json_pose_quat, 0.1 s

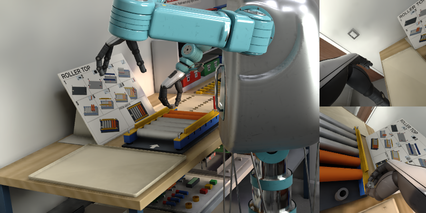R 368 -511 68, -1 0 -100, 90 45 -1, 16, tips 14 31 123, 22 62 125, 4 62 124. L 412 88 336, 0 0 -100, -100 0 0, 96, tips 15 12 123, 21 -106 124, 4 -106 125. Base. Camera 53 1547 623, 17 -95 -26, -98 -16 -8
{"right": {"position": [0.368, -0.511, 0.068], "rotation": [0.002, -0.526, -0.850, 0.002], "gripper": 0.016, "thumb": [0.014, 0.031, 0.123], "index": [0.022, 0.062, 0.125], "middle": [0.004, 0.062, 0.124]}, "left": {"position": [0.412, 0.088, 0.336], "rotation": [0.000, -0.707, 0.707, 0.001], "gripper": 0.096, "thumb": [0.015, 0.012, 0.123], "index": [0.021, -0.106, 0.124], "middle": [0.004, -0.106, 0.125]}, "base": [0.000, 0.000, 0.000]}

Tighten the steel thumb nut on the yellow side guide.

{"right": {"position": [0.368, -0.511, 0.069], "rotation": [-0.002, -0.581, -0.814, 0.002], "gripper": 0.002, "thumb": [0.019, 0.054, 0.114], "index": [0.020, 0.046, 0.118], "middle": [0.005, 0.056, 0.122]}, "left": {"position": [0.412, 0.089, 0.336]}}
